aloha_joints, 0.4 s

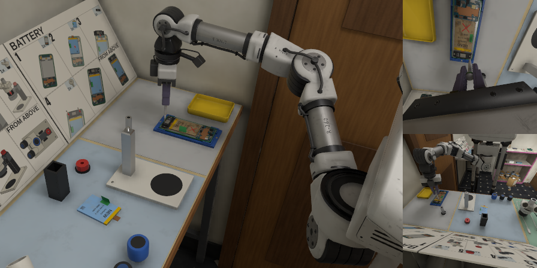R joints 61 116 -96 73 -64 93 158, 784 -230 975, -1 0 -100, -54 84 0, 14. Torso joints 531. Base. Camera 281 561 1577, 34 -72 -61, -86 -50 10
[1.069, 2.025, -1.668, 1.274, -1.109, 1.622, 2.761, 0.13, 0.531, 0.000, 0.000, 0.000]

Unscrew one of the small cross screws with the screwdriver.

[1.073, 2.013, -1.675, 1.291, -1.117, 1.606, 2.758, 0.00, 0.531, 0.000, 0.000, 0.000]
